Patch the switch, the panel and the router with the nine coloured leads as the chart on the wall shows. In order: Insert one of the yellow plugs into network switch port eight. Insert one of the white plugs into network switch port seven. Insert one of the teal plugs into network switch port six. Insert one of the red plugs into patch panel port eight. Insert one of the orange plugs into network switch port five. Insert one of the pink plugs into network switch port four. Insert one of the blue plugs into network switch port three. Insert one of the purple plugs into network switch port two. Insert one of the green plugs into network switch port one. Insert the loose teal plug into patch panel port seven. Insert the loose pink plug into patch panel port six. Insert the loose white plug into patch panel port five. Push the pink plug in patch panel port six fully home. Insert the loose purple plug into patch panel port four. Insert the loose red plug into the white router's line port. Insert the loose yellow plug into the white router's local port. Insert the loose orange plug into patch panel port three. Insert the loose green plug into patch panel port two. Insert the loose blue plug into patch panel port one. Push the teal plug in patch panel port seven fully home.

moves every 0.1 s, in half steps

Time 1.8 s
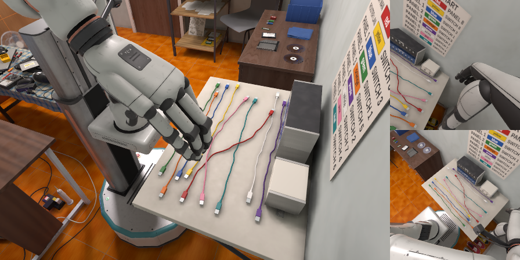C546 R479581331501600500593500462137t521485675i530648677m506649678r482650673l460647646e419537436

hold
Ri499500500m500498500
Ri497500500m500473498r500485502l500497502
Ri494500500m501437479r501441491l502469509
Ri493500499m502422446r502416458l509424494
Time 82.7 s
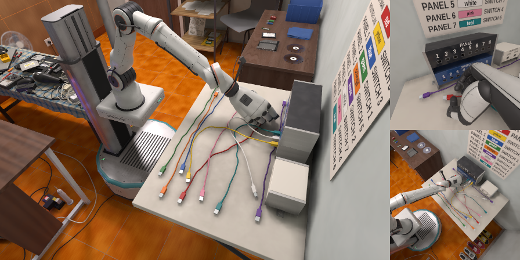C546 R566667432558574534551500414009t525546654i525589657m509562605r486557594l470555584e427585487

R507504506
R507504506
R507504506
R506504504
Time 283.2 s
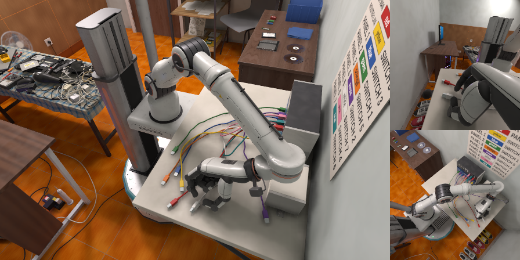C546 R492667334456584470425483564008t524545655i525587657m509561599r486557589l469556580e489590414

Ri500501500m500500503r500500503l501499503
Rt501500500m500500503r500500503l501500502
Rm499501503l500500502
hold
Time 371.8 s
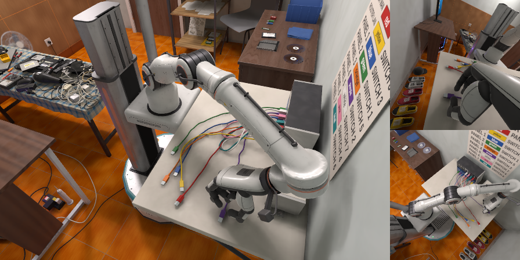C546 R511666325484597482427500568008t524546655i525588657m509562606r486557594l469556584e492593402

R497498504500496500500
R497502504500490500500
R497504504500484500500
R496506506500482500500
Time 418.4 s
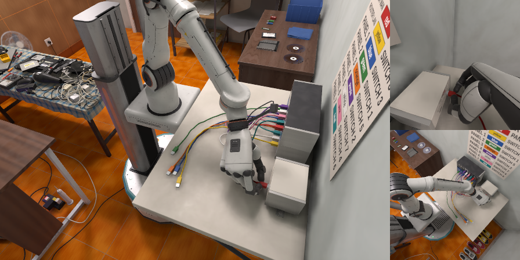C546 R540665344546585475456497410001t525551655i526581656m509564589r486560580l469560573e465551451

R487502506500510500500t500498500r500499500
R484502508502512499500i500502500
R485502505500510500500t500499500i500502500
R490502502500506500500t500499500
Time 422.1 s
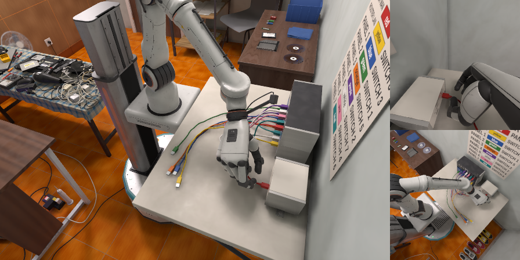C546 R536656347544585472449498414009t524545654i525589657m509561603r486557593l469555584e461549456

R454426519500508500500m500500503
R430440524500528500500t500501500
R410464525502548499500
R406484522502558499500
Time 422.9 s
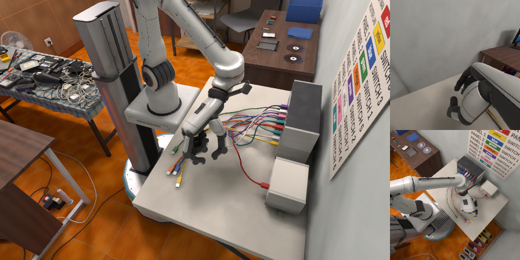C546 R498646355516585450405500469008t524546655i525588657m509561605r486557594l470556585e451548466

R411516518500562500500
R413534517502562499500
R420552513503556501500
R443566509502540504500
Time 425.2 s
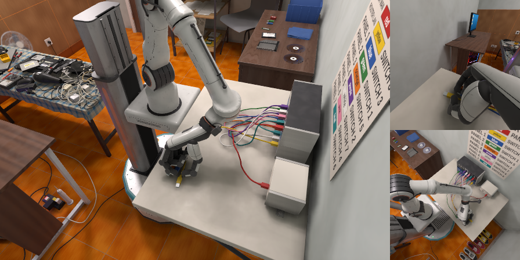C546 R475669357489585449402500520002t525550653i526584656m509562604r486557593l470556584e465551448

R497508495
R497508495
R497508495502502499500
R499508494l501500500
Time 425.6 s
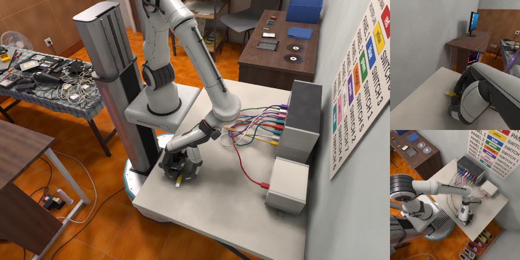C546 R475671355489586450402500521004t524548654i525586657m509561605r486557594l469556585e466552446

R497508495
R496506497
hold
R500502500
hold
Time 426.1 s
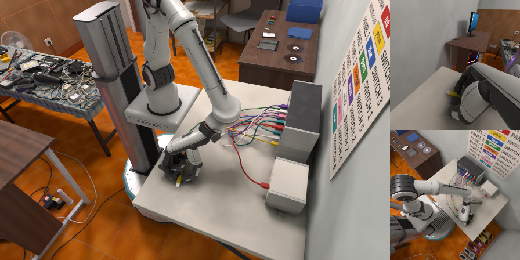C546 R475672355489586450402499521005t524548654i525586657m509561605r486557594l470556585e467552445

hold
hold
Rt500505500i500495500
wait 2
Rt500501499i500498499
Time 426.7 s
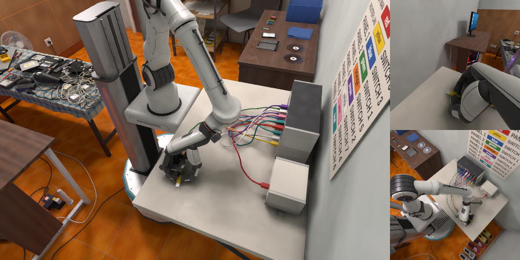C546 R475672355489586450402499521000t524551655i525583657m509561605r486557594l470556585e467552445

Rt501506497i501493496m500500497r500501497l500500497
Rt501511495i502488494m500499495r500500496l501500496
Rr500500496
R498496501t501508496i502491496m500500495r500500496l501501496
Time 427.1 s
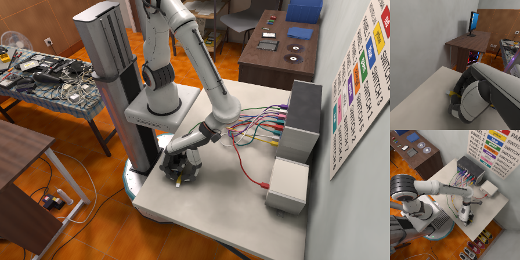C546 R475672355489586450402500521000t524552654i526581656m509561601r486557590l470556581e467552445

R498492501t501510495i502490495m500500495r500500496
R501486502t501506497i501494497r500500496l501501497
R501478502t501505498m500500496r500501496l500501497
R500472500m500500496r500501496l500501497
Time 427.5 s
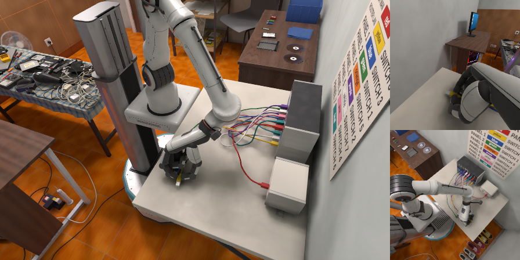C546 R475670355489586450402500521000t524552654i526581657m509561596r486557586l470557578e466552447

R498470501m500500496r500501496l500501497
R498472501m500501496r499501496l500501497
R500480500
hold
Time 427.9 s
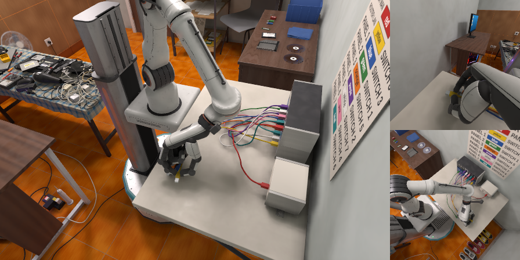C546 R475664355489586450402500521000t524552654i526581657m509562591r486558581l469558574e463551449

R500498500m500502498r500502499l500501499
R498500501498500501500
hold
Rr499502499
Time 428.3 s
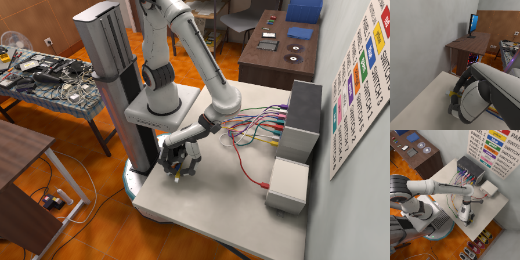C546 R475664355489586450402500521000t524552654i526581657m509564589r486560580l469559573e463551449

R500498500
R501494502504496498500
R504488505508490498500
R507482506513482499500
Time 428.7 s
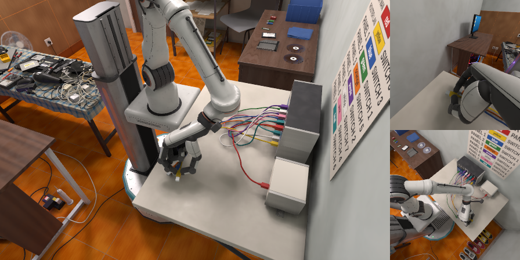C546 R475662356492588453401500515000t524552654i526581657m509564589r485561580l469560573e462550451

R511478508516476497500t501506497
R513476509519474498500t501507496i502493496
R514474511520470500500t500506497i501494497
R518476509518468500500t501507497i502493497
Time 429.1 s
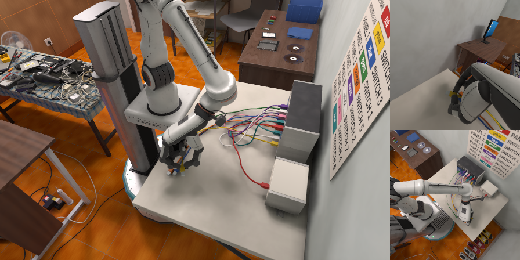C546 R479657358502594465400500494000t524552654i526581656m509564589r485561580l469560573e457548458

R518476509518468500500t501509497i501491496
R520478510516468501500t501510496i501490495
R523478511514468502500t502511495i502489494
R527480511511466504500t501510495i502490494
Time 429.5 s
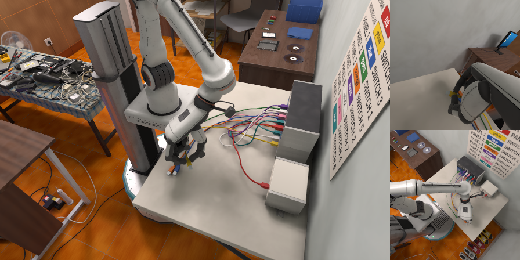C546 R484653361508597478405501469000t524552654i526581657m509564589r485561580l469560573e453548463

R530482512508464503500t502511495i502489494
R533484513505464502500t502512494i502488493
R535488512502464499500
R539492513498464496500
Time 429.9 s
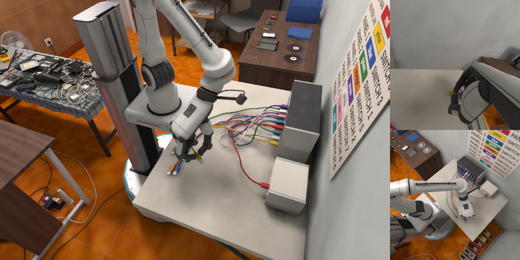C546 R492650364512598483417501444000t524552654i526581657m509564589r485561580l469560573e448548468

R542496513495466494500
R545500512492466493500
R549504510490466489500
R556510507491466486500
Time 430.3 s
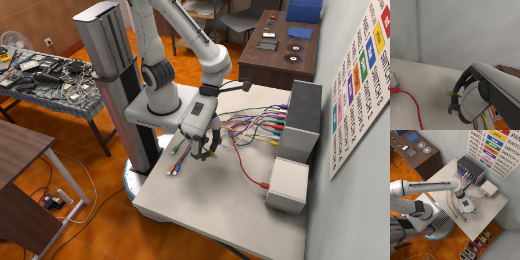C546 R503651366522596482435501424000t524552654i526581657m509564589r485561580l469560573e443548474

R561516502491466485500
R565526493490470483500
R573536486488474479500
R583542479490478478500
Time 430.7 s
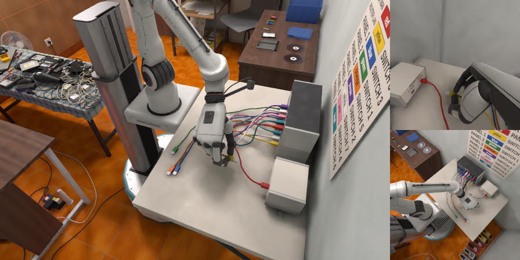C546 R517656365535592481451501413000t524552654i526581657m509564589r485561580l469560573e445548472

R584542476491484482500
R577532475493490486500
R567522477495496489500
R552510480497498493500
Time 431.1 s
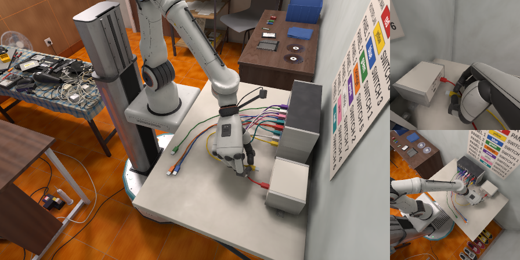C546 R535663359545587481459501409000t524552654i526581657m509564589r485561580l469560573e456548461

R539506484
R524502489
Rt502511495i502489494
Rt501507497i501493497l500500499
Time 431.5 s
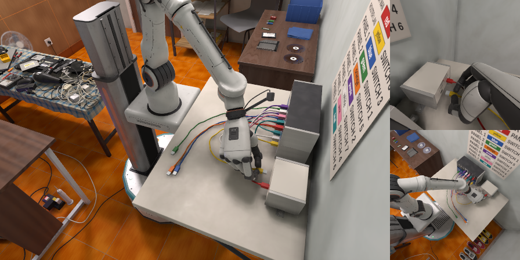C546 R541664357546587481460501408000t524552654i526581657m509564589r485561580l469560573e460549457

R498498501t501505498i501495498
Ri501495497
R505498497500502500500l501500500
R514498496503508501500
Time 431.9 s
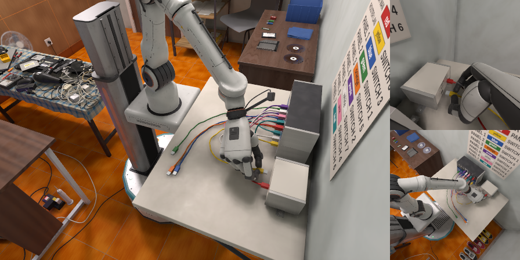C546 R542664357546587480458501409000t524552654i526581657m509564589r485562579l468560572e460549457

R516500497503508501500
R513500499t501506497i501494497
Rt501507497i501493497
Rt501505498i501495498
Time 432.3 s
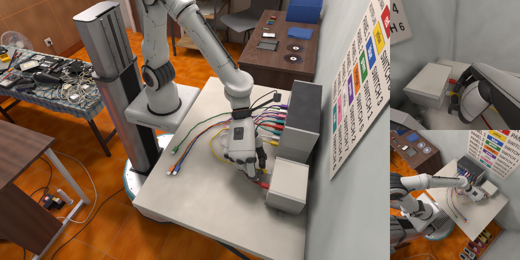C546 R544664356545587480456502410000t524552654i526581657m509564589r485562579l468560572e463549455

hold
hold
R500498500500502500500t500506498i500494497
R502498499497504499500
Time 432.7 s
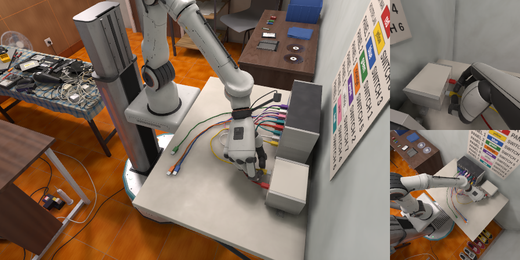C546 R544664356545587479455502411000t524552654i526581657m509564589r485562579l468560572e463549455

R504498500
R503500501
R502500499
R504500498
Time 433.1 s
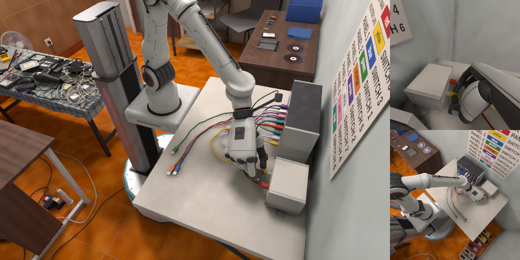C546 R545664356545587478454501411000t524552654i526581657m509564589r485562579l468560572e464550455

R504498498
R504498498
R504498498
R505500497
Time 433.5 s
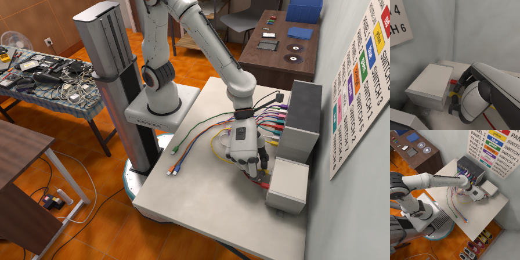C546 R546664355545587478454501411000t523552654i526581657m509564589r485562579l468560572e464550455

R508500498499500498500t502507497i501492497
R508500498t503509496i502491496
Rt503510496i502490495
R504500498t503511495i502489494
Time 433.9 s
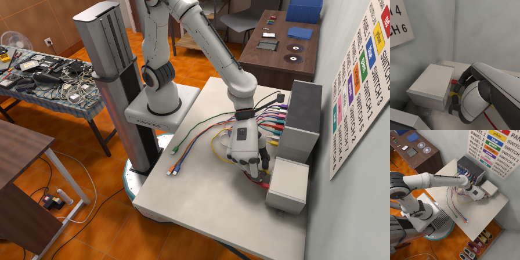C546 R546664355546586478454501411000t523552654i526581657m509564589r485562579l468560572e465550454

Rt503512494i502487493
Rt503513494
hold
Rt502507497i501493497
R500498500t501500500i500499500l500500501
R496500502500502500500t500499500i500501500l500500501
R491502504500504500500t500498500i500502500l501500500
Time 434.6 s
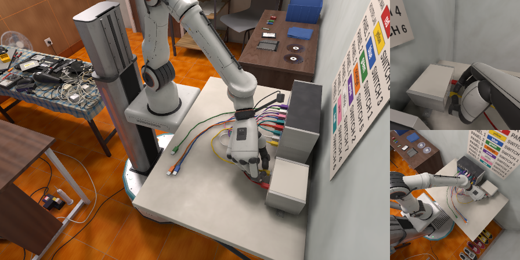C546 R546664355546586478454501411001t523551654i525582657m509564589r485562579l468560572e465550454

R487502506500506500500t500498500i500503500l501500500
R486502507500506500500t500497500
R486504507500506500500t500498500i499502500m500500501r500500501
R486504507500506500500t501499500m500499508r500500504l500500504
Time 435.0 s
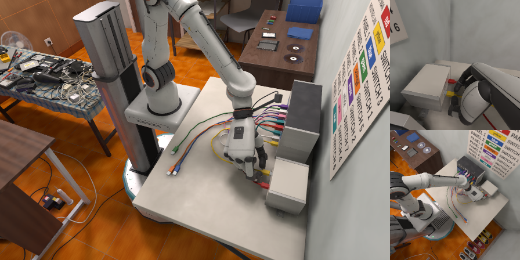C546 R543665356545586475450501414005t523548654i525585657m509564589r485562580l468560572e464550455

R489502505500504500500i500501499m500497510r501497508l501497507
Rm500498511r501494507l502496509
Rm499500508r500497507l501498505
R497498499m499501506r500499506
